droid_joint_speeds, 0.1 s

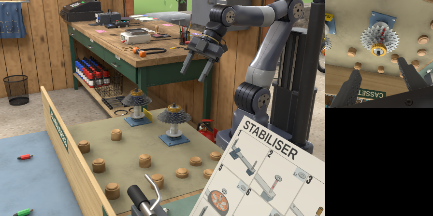R joints -7 -20 104 0 62 156, 365 37 1105, 54 6 -84, -45 86 -23, 63. Torso joints 403. Base. Camera 987 1044 1457, -42 -83 -37, -89 45 -1

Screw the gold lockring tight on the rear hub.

done
